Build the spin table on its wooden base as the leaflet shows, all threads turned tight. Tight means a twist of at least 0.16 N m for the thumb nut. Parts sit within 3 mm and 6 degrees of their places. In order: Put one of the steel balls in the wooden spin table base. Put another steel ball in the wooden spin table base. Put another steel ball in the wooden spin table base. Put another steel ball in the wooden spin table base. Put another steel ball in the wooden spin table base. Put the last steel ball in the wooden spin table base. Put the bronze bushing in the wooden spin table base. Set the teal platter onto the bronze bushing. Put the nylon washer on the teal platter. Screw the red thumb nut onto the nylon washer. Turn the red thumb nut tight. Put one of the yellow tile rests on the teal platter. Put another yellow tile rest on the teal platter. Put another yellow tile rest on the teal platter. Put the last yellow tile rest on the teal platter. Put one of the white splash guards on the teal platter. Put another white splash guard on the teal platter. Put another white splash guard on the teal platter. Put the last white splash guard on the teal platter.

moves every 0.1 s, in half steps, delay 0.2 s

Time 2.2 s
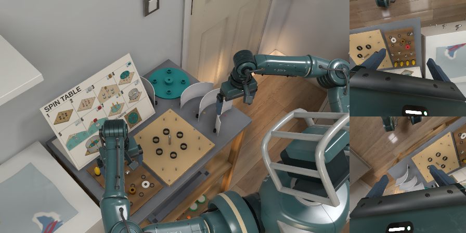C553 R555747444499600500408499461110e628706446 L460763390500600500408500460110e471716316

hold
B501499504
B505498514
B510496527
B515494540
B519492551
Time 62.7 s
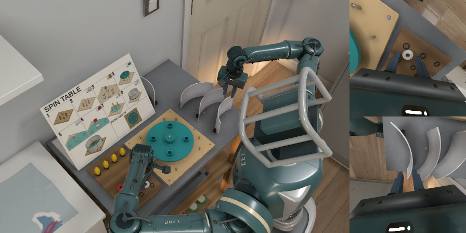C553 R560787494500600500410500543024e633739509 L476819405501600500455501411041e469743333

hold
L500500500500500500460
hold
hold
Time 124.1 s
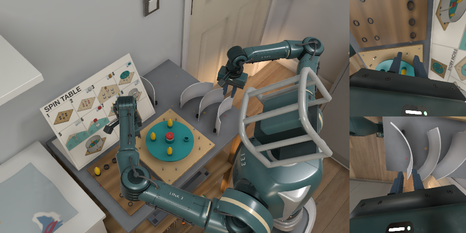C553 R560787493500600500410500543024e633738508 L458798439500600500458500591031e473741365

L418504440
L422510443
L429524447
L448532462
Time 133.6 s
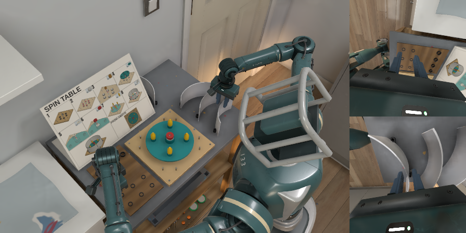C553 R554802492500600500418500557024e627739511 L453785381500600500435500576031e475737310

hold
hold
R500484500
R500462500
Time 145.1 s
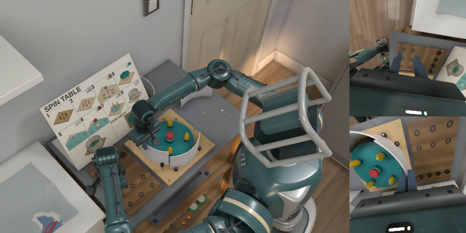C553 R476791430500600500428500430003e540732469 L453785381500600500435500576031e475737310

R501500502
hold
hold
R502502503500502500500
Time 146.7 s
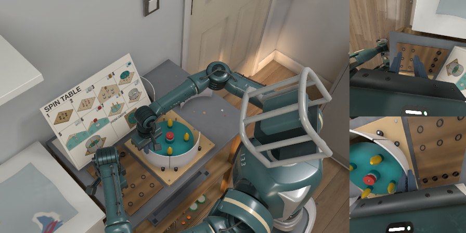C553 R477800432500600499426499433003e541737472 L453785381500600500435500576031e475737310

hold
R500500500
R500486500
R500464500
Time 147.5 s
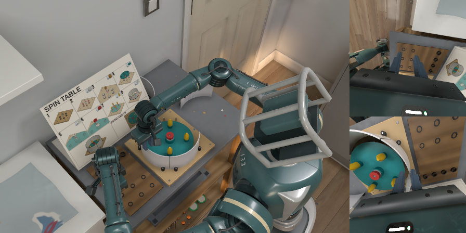C553 R478792434500600499423499436017e542733472 L453785381500600500435500576031e475737310

R541496578499548498500e550484558
R543500580499548498500
R545500580500548500500
R545500580502548499500
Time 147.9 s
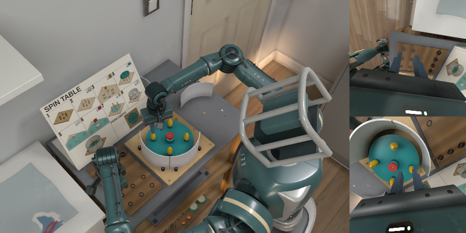C553 R487788450500600499406499466024e552728485 L453785381500600500435500576031e475737310

R544500578502548499500
R544500578500548500500
R543500580500548500500
R543500580499548498500e557496531
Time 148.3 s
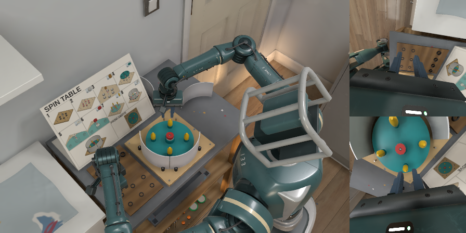C553 R497788468499600500400499503024e565727496 L453785381500600500435500576031e475737310

R544500578499546498500e556496526
R544500578502548499500
R544500578502548499500
R544500581500548500500
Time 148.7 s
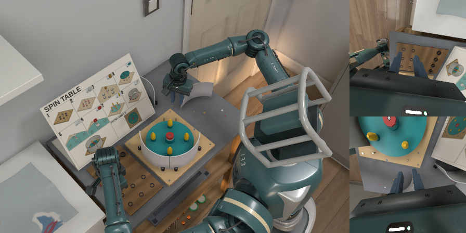C553 R507788486499600499408500539024e578727504 L453785381500600500435500576031e475737310

R544500581500548500500
R545500580502548499500
R543506577502546499500
R540518572500544500500e536506508
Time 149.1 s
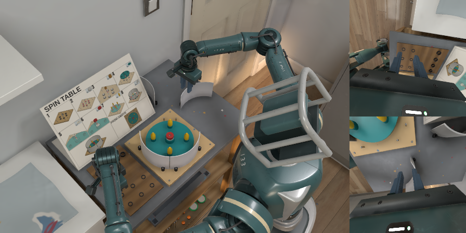C553 R517788504499600499429500570024e591728509 L453785381500600500435500576031e475737310

R530530556499534498500
R516536530500518500500
R507530512500508500500
hold
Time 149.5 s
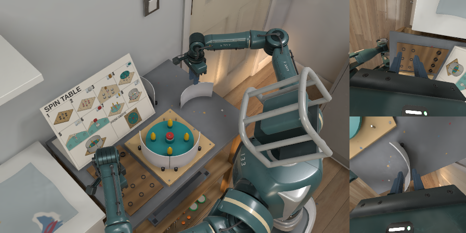C553 R525793518500600499452501588024e599730511 L453785381500600500435500576031e475737310

R500502500
hold
hold
R500520500
R500538500
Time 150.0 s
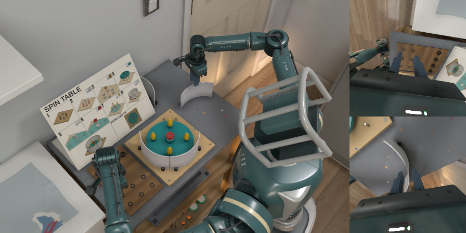C553 R526796518500600499454501589024e600732511 L453785381500600500435500576031e475737310

R500542500
R500534500
R500520500
hold
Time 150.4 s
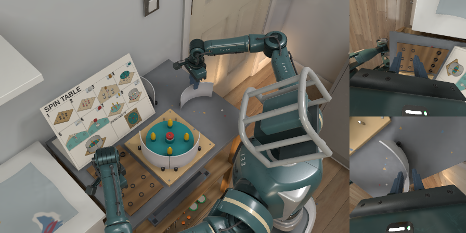C553 R526802518500600499454501589024e599734511 L453785381500600500435500576031e475737310

hold
R500500500500500500476
hold
hold
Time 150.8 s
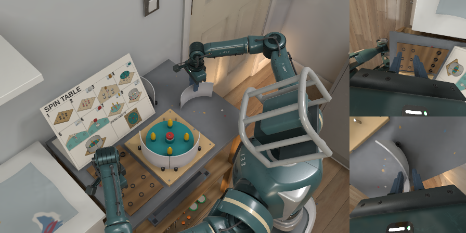C553 R526805518500600499454501589024e599735512 L453785381500600500435500576031e475737310

hold
hold
hold
R500496500
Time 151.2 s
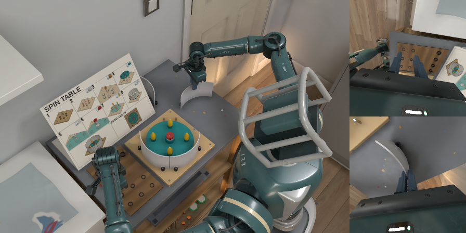C553 R526805519500600499454501589004e599735512 L453785381500600500435500576031e475737310

R497478499
R492456495500498500500
R477440479500496500500
R458438463500492500500
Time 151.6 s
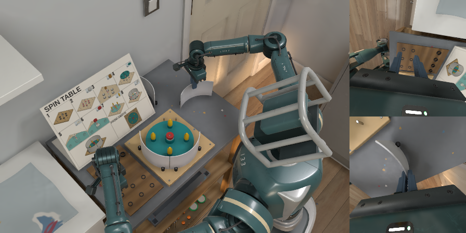C553 R525801518500600499453501588004e599735512 L453785381500600500435500576031e475737310

R441458447500490500500e444472483
R429482436500488500500
R425496433500488500500
R424500432500488500500
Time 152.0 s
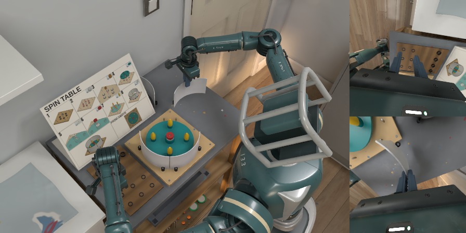C553 R515791509500600499448501585003e591729509 L453785381500600500435500576031e475737310

R424500432501486502500
R423500433501486502500
R424500432500488500500
R424500432500488500500
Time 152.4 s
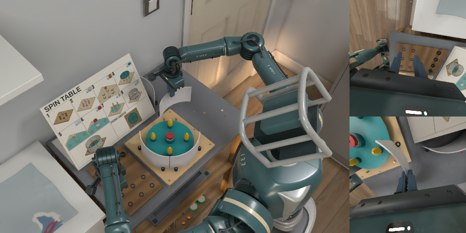C553 R498790494500600500439500579003e574728503 L453785381500600500435500576031e475737310

R429504436498488501500
R436510443499488503500
R457516461501492502500
R475520478500496500500e474506474
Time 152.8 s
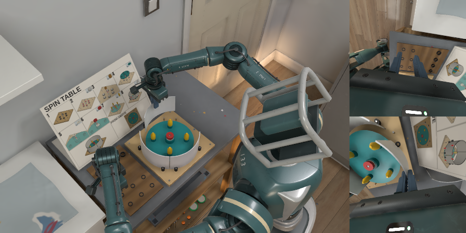C553 R482791479500600499432501574003e557731491 L453785381500600500435500576031e475737310

R490514492500498500500
hold
R500500500
hold
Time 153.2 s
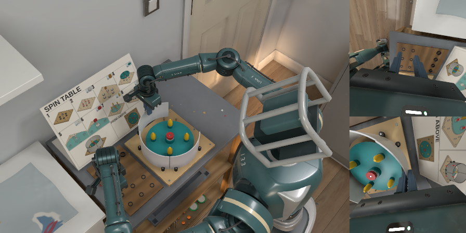C553 R477794475500600500430500571003e550732485 L453785381500600500435500576031e475737310

hold
R504502495
R509508492
R508514495
R503518498
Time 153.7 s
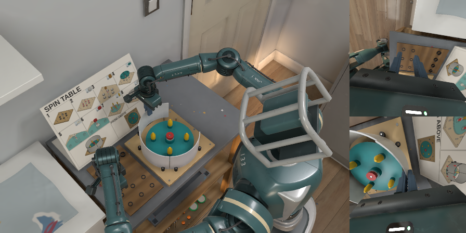C553 R477795474500600500430500571003e551732485 L453785381500600500435500576031e475737310

R500524500
R500526500
R500516500
hold
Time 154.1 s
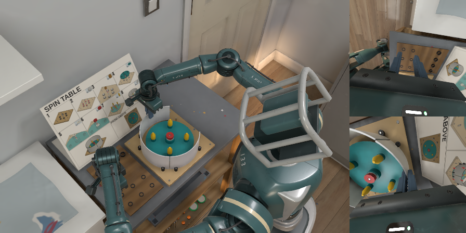C553 R478800474500600500430500571003e551734486 L453785381500600500435500576031e475737310

R500502500
hold
R500502500500500500512
hold
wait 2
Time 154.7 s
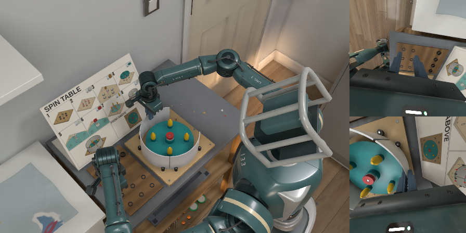C553 R478801474500600500430500571005e551735486 L453785381500600500435500576031e475737310

R500496500
R500474500
R499450503499504503500
R499432517495524508500
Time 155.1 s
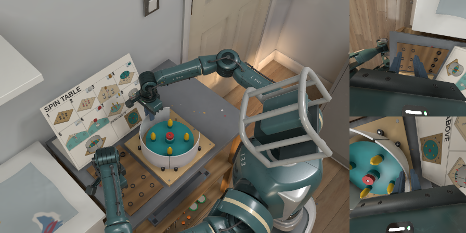C553 R478801474500600500430500571016e551735486 L453785381500600500435500576031e475737310

R498430534491548512500
R497454552488570519500
R495482560489582524500
R496496569494588528500
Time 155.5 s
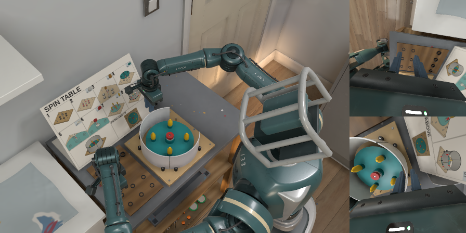C553 R478787478494600497445499583016e555729489 L453785381500600500435500576031e475737310

R495498571497590530500
R496498573502590529500e540478520
R498498577508590528500
R499498578513590525500
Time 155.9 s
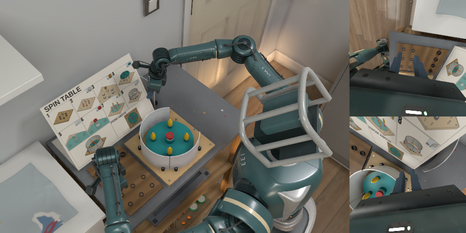C553 R477785492473596503508500600016e566727497 L453785381500600500435500576031e475737310

R501502577515588524500
R504524571517580520500
R507544560518570514500
R504550537512544509500e471532492
